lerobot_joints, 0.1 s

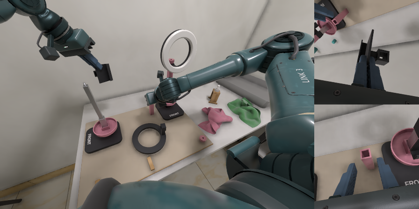R joints 116 48 -123 127 -132 63 93, 501 -185 138, 70 0 -71, 1 -100 0, 39. L joints 114 21 -91 72 111 -73 16, 572 15 318, 29 -42 -86, 62 76 -17, 3. Torso joints 288. Base. Head -24 40. Camera 108 -34 466, 70 -31 -64, -40 -92 0
{"right_j1.pos": 116.0, "right_j2.pos": 48.3, "right_j3.pos": -123.2, "right_j4.pos": 127.1, "right_j5.pos": -132.4, "right_j6.pos": 63.3, "right_j7.pos": 92.7, "right_grip.pos": 36, "left_j1.pos": 113.7, "left_j2.pos": 21.2, "left_j3.pos": -91.4, "left_j4.pos": 72.1, "left_j5.pos": 110.7, "left_j6.pos": -72.9, "left_j7.pos": 16.0, "left_grip.pos": 3, "t1.pos": 288.3, "forward.pos": 0.0, "left.pos": 0.0, "turn_left.pos": 0.0, "pan.pos": -23.6, "tilt.pos": 40.1}

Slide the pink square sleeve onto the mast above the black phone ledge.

{"right_j1.pos": 115.8, "right_j2.pos": 48.4, "right_j3.pos": -123.3, "right_j4.pos": 127.2, "right_j5.pos": -133.0, "right_j6.pos": 63.2, "right_j7.pos": 93.2, "right_grip.pos": 36, "left_j1.pos": 117.5, "left_j2.pos": 23.9, "left_j3.pos": -90.6, "left_j4.pos": 78.4, "left_j5.pos": 105.3, "left_j6.pos": -74.9, "left_j7.pos": -0.2, "left_grip.pos": 0, "t1.pos": 289.2, "forward.pos": 0.0, "left.pos": 0.0, "turn_left.pos": 0.0, "pan.pos": -23.6, "tilt.pos": 40.1}
